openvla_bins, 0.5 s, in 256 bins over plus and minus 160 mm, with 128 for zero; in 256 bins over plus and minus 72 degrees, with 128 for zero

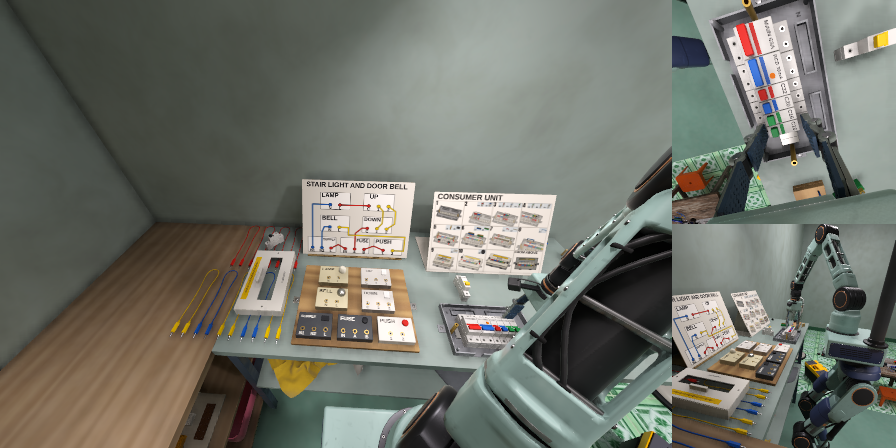R 509 288 631, 1 76 65, 6 -65 76, 56. Base. Camera 696, 0 -76 -65

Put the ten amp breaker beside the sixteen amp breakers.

124 94 112 128 128 128 104 128 128 128
